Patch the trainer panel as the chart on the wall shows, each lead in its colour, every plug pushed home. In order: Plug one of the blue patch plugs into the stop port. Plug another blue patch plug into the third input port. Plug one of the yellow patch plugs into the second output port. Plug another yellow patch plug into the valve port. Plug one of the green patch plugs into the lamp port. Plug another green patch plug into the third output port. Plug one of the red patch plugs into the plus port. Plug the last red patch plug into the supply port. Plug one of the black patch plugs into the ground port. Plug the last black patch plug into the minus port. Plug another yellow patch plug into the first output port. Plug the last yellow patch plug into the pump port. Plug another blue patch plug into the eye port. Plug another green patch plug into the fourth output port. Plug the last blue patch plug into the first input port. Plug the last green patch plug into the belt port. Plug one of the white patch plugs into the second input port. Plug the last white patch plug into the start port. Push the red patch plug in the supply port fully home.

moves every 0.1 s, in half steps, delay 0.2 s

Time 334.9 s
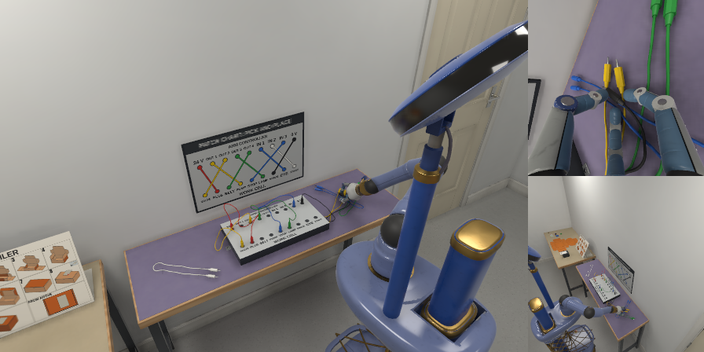C535 R589785605465569564532573439026t500479646i519510646m482509645e649687520

R495502512t500510500i492495500m508497501
R493504513t500503499i496498499m503499500
R495506512t500501500i499500500m500500501
Rt500503500i497498500m503499500
R498504505t500503501i501501501m502499501
Rt500504500
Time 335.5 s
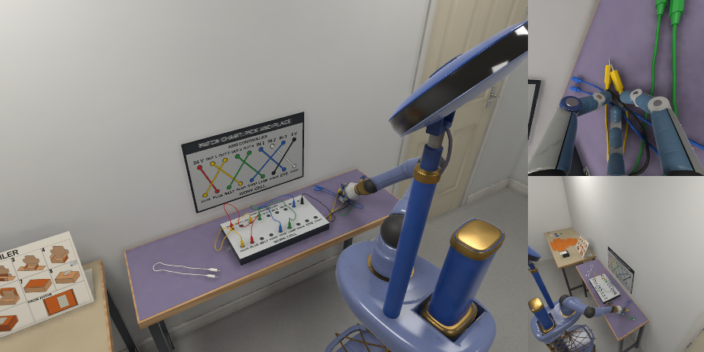C535 R588785607465569564532573439016t500484646i514508646m486508645e648687521

Rt500502499i496498498m503498499
R501496506t500505497i491495496m507496497
R501486506m506497497
R499474503m506497497
R500462500m505498498
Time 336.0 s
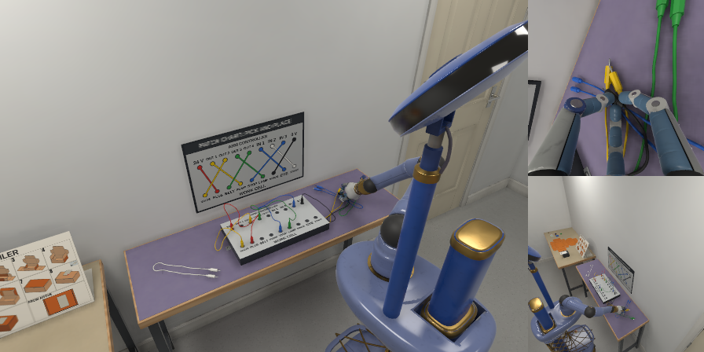C535 R588784607466569564532573439008t500490645i511506646m488506645e648687521

R500444500t500501500m503499499
R500436500
R500456500t500497503i503502503m497502503
R500482500t500498501i501501501m499501501
R499498503t500502499i496498498m504498498
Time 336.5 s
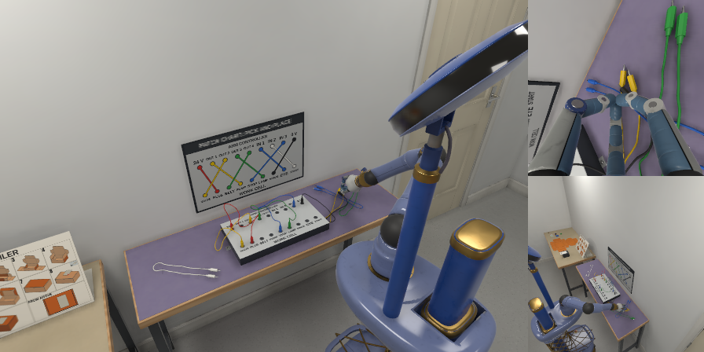C535 R587772607466569564532573439001t500492644i507504644m492504644e645676518

Rt500499500i502501501m499501501
R503502496t500495501i505503502m495503502
R519510479t500488501i511506502m490506502
R534518461t500490501m491505501
R542524450
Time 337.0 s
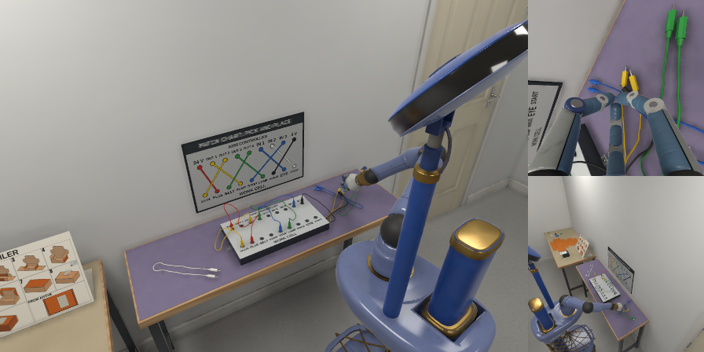C535 R588772607466569564532573439008t500487646i510506646m489506646e645674518

R538524452i503502500
R523514470t500499500
R508506489
hold
hold
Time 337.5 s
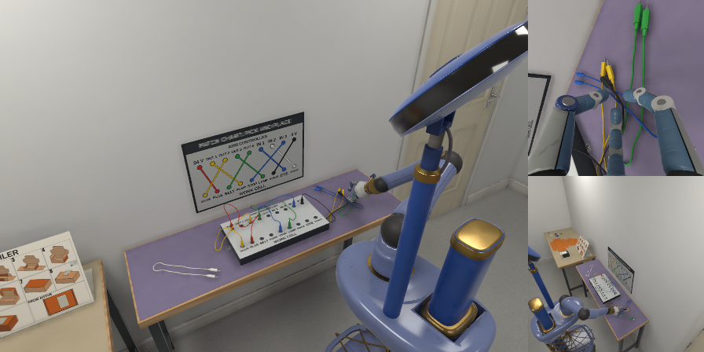C535 R596776597466568564532573440026t500479647i518510646m482510647e656679510

hold
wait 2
R481506521500506500500
R462514541502510499500
R457524544502512499500
R466528535503512501500
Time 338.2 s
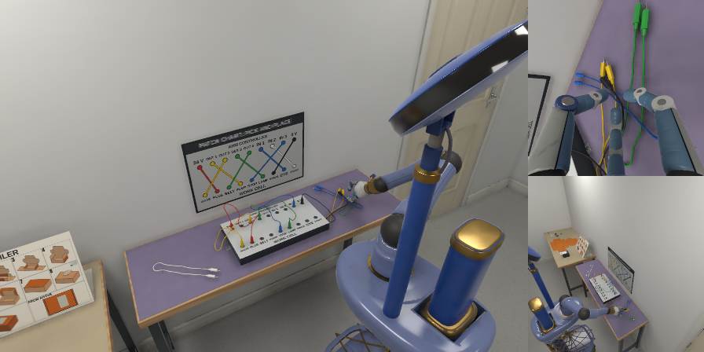C535 R596777597466569564532573439026t500479647i518511646m482510647e655679512

R478528522
R487526513
R494516505
hold
hold
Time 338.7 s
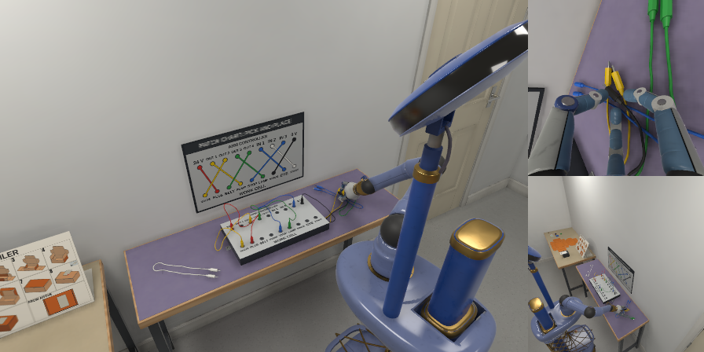C535 R588784607471568568526574438026t500479647i518511646m482510647e648687520

Rm499501501
Rm498502501
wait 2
R500502500t500505500i496498500m503499501
hold
R500504500t500505500i496498500m503498501
Rt500505500i496497500m504498500
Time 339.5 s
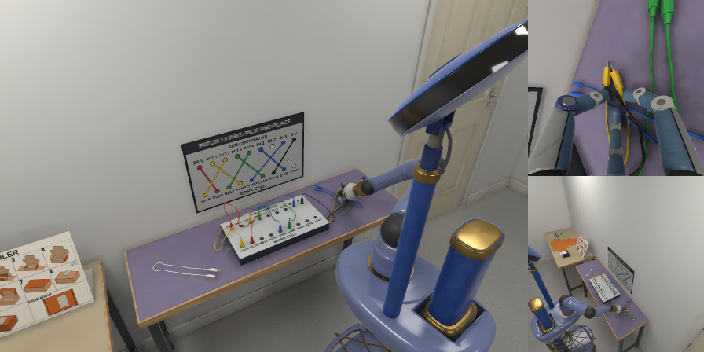C535 R587784606471568568526574438022t500481647i517510647m483509646e648688521

R501504502t500505500i496497500m505498500
R502504504t500505500i496497500m505498500
Rt500505500i495498500m501501500
Rt500505500i495498500
Rt500499500i495497500
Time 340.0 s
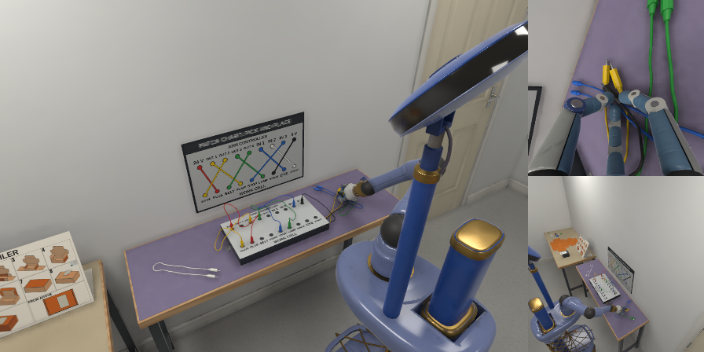C535 R587785606471568568526574438010t500488647i511506647m486506647e649689521

Rt500502499i497498499m504500499
R501494502t500506497i494496496m509497497
R501486502t500507497i493496495m511496496
R499476503m508497497
R498466501t500503499i496497498m504499499
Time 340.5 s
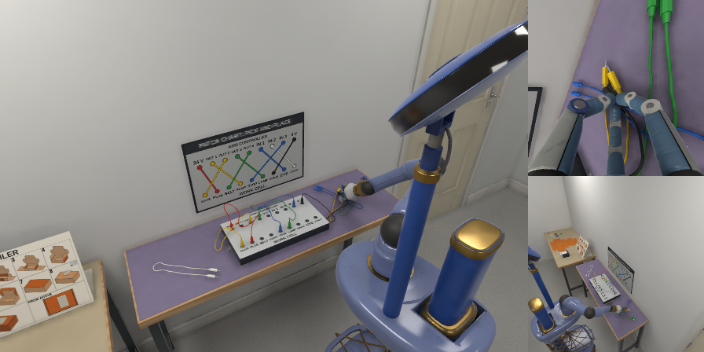C535 R588784606471568568526574438002t500493646i506504646m489505646e649688520

R500458500t500503498i495497497m504498498
R500458500t500504498m505498497
R500472500i494496496
Rm505498497
R500498500t500504498
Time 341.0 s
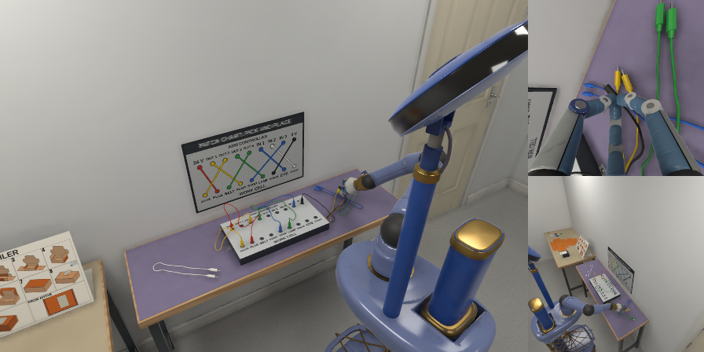C535 R588775607471567568526574438000t500493645i506504646m491504645e647680519

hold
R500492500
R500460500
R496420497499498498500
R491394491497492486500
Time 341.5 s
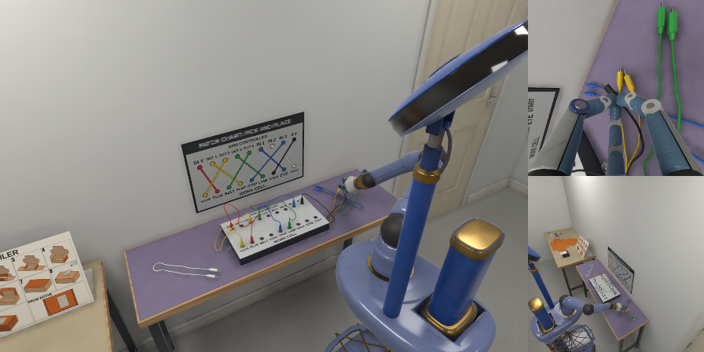C535 R587773606471568568526574438000t500493645i506504646m491504645e646678518

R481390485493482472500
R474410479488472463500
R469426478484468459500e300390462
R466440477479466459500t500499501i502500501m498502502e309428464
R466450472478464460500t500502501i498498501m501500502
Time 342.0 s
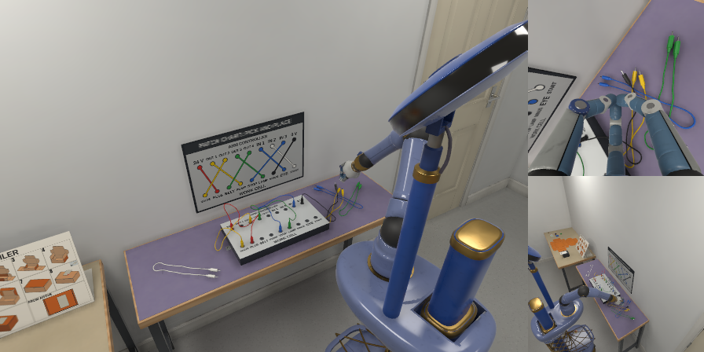C535 R583750602475576560550563440000t500493645i506504645m492504645e623648511

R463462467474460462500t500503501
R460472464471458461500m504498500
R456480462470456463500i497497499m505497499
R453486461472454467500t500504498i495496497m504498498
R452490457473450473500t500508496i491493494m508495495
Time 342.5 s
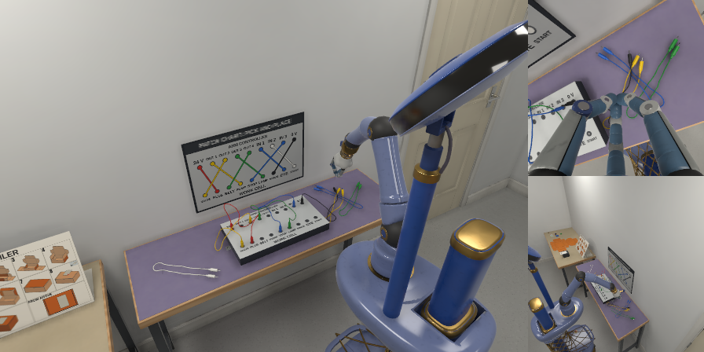C535 R575740594486591538582533453000t500493648i506505648m492505647e589637503

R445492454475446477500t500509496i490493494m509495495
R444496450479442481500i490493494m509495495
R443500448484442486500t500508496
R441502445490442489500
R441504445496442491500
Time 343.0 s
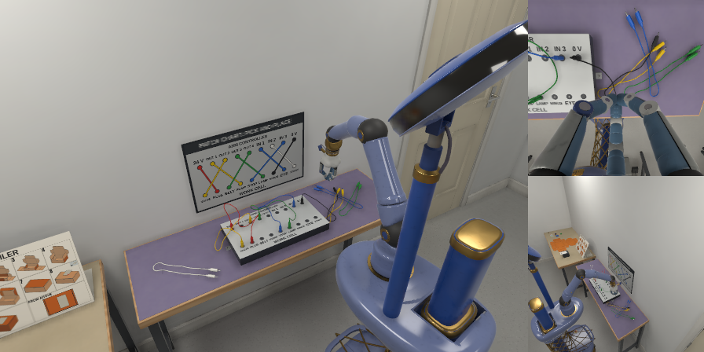C535 R560738580497599513600504498000t500494648i506505647m493504647e581638503

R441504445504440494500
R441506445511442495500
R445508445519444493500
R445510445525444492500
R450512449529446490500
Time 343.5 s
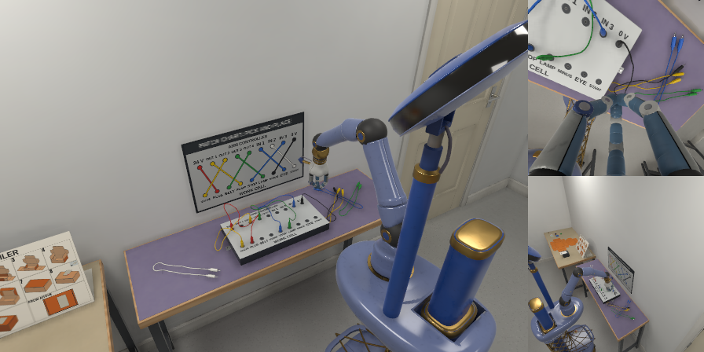C535 R545739566498599514587495548000t500494647i506505647m493504647e578635496

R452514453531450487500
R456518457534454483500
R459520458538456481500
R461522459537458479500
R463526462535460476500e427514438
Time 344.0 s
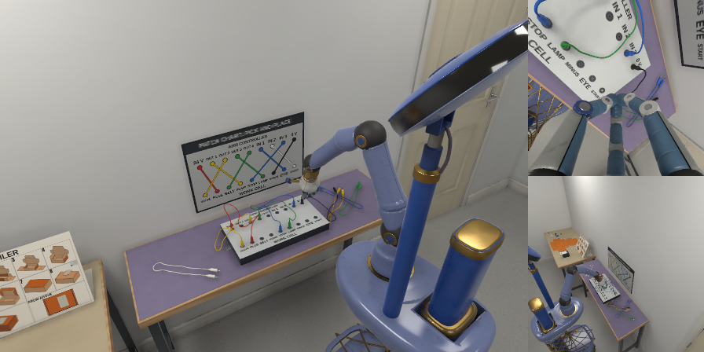C535 R533743554497591541555467577000t500494647i506505647m493504647e573631483

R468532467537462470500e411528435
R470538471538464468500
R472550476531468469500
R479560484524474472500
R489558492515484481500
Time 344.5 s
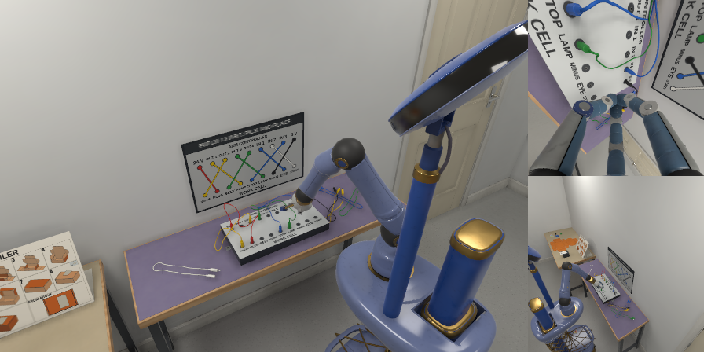C535 R524751545498575566514435574000t500494647i506505647m493504647e553636467

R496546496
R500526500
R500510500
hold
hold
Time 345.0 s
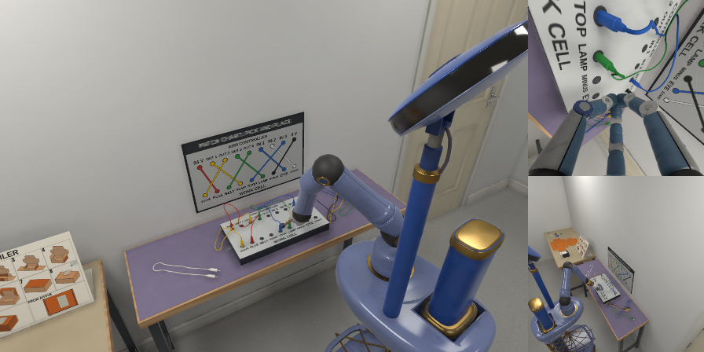C535 R522763544500569572500428569000t500494647i506505647m493504647e538647464

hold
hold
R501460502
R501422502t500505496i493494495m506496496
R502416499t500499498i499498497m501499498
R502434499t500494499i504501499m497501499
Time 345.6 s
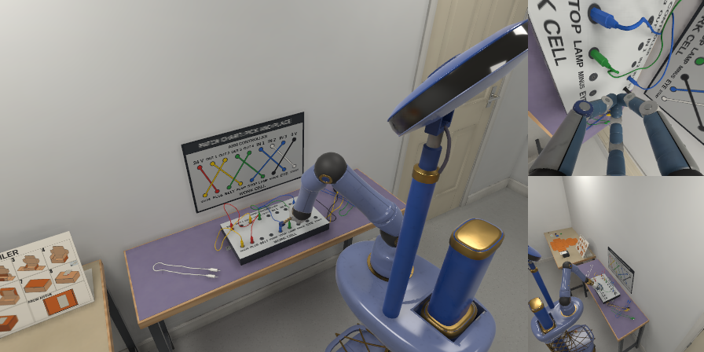C535 R522758544499569572500428569000t500494647i506505647m493504647e540645463

R500462500t500494500i505502500m497502500
hold
hold
hold
B500501500
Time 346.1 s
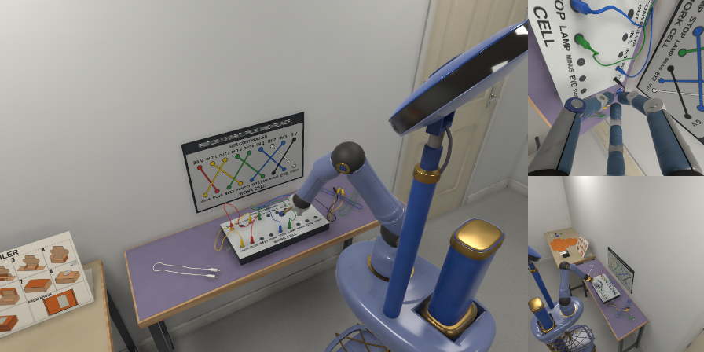C535 R522746544499569572500428569008t500488647i510506647m490506646e552636462

B505506500
B514516500
B523527500
B531536500
B536543500
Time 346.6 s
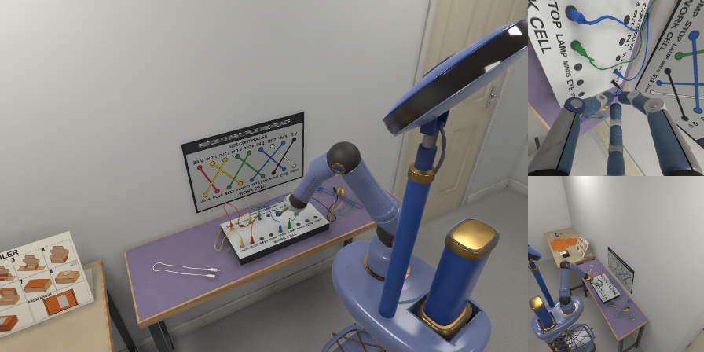C535 R517746544499569572500428569008t500487647i511506647m490506646e547636462

R498500501 B539546500
B539546500
B536542500
B531536500
B523526500
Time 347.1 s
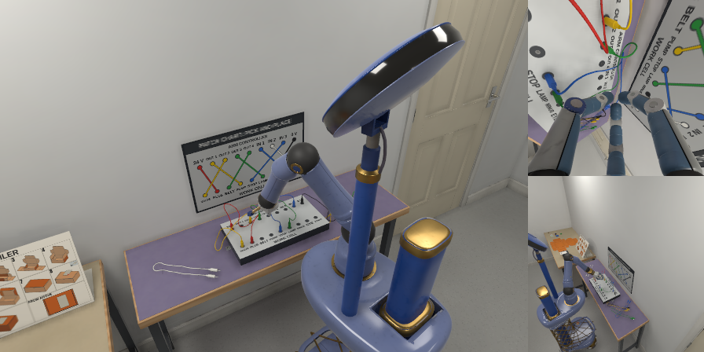C535 R487746547500569572500428569008t500487647i511506647m490506646e519636465

B513515500
hold
hold
hold
hold
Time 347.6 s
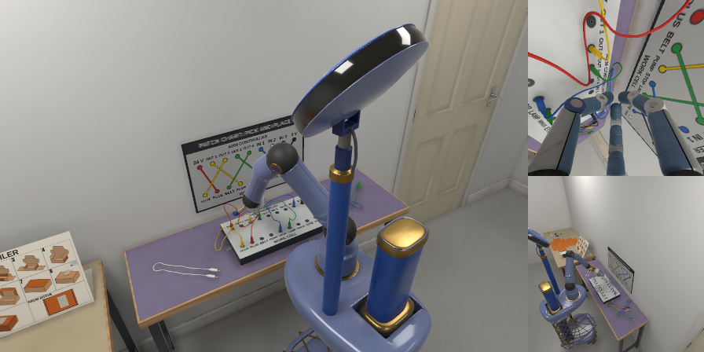C535 R475746548500569572500428569008t500487647i511506647m490506646e504636466

hold
hold
R526504516492510511500
R552508532482522522500
R569508544474530529500
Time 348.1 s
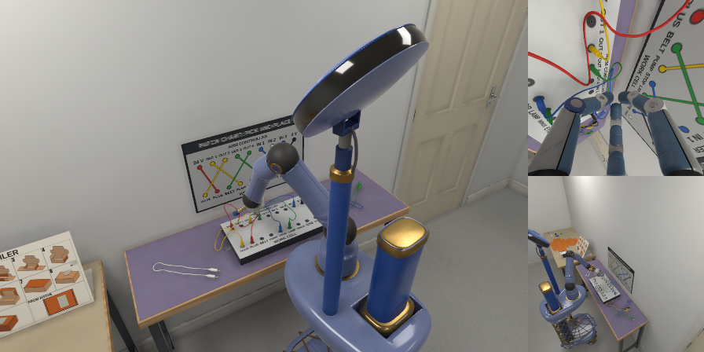C535 R475746549499569572501428569008t500487647i511506647m490506646e504636466

R569506544468534530500
R570504546465538529500
R572502549462540528500m499500500
R572500549463542525500e590494585
R572500546464542522500
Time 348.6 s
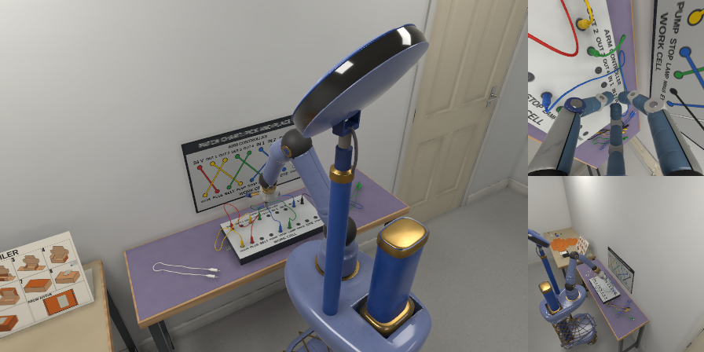C535 R492749559499585552539452579009t500487647i511506647m490506646e516632480

R572502546464544518500
R579502550466548517500
R582502553467552514500
R588500554470556513500
R590500555478558509500
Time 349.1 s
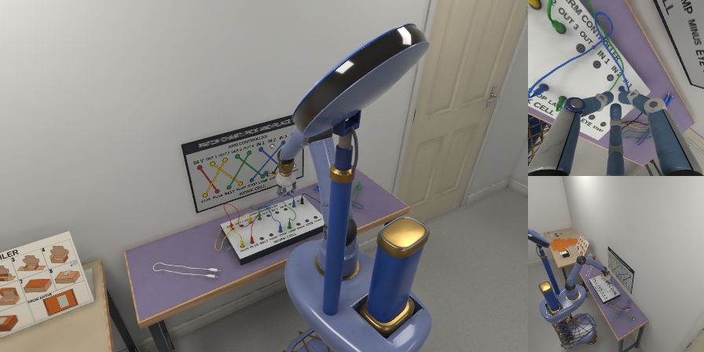C535 R512749572499597524575485564009t500487647i511506647m489506646e535633499

R591502557483558506500
R590502555489560505500
R590502555496560504500
R587502553503560505500
R585504549508560507500
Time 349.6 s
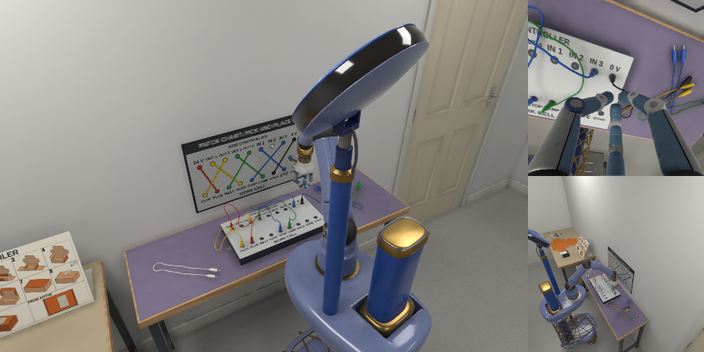C535 R535749586498600507598500518009t500487647i511506647m489506646e542641513

R582506548513560509500
R579506546517558512500e535510512
R574508541521556514500e539506507
R571510538523554515500e540506504
R563514536523552520500e542508504
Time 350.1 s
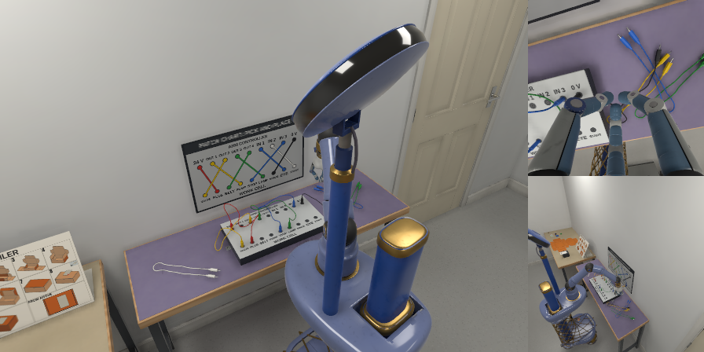C535 R557751600496598517593510465009t500487647i511506647m489506646e549646520

R556518532523550524500
R555524529522548527500
R552532528521548528500
R547546526518548531500
R540558522517546534500
